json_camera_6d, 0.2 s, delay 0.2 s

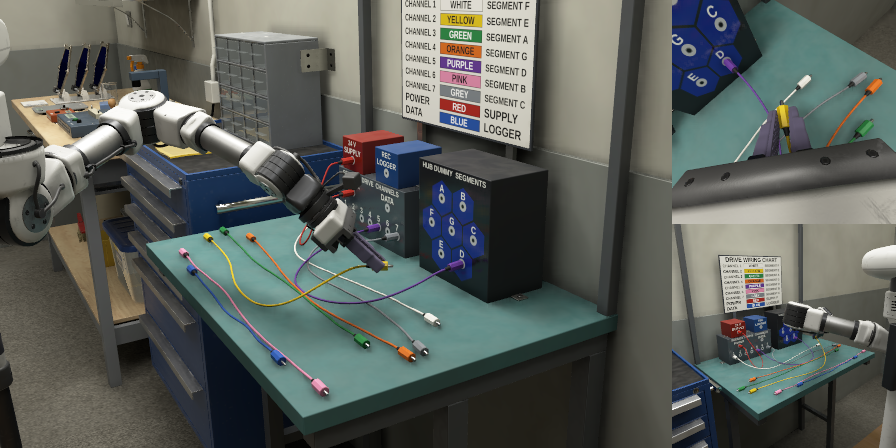R 70 65 1279, 73 67 15, -9 31 -94, 14. Base. Camera 563, -4 -95 -32
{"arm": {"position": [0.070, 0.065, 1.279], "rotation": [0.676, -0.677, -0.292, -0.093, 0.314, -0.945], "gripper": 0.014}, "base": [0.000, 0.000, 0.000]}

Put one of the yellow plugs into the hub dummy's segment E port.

{"arm": {"position": [0.095, 0.051, 1.335], "rotation": [0.664, -0.740, -0.104, 0.194, 0.305, -0.932], "gripper": 0.000}, "base": [0.000, 0.000, 0.000]}
